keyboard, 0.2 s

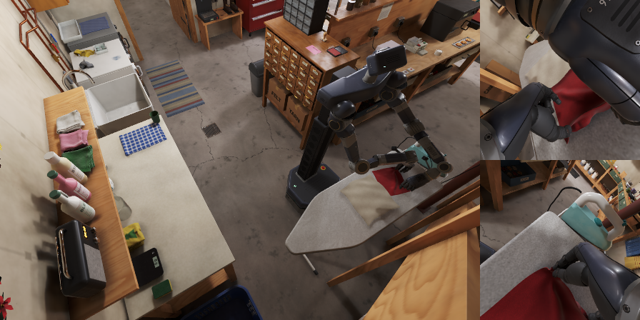R 1013 1405 850, -12 99 -8, 82 14 55, 0, tips 19 46 125, 23 57 127, 8 51 127, -12 47 122, -28 49 110. L 1016 1407 714, -4 100 -1, 97 4 23, 32, tips 15 -14 125, 15 -79 125, 6 -43 75, -10 -40 66, -21 -39 60. Base. Camera 1467, -3 83 56, 100 4 0

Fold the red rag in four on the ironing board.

L> a1 f5 w1 x1
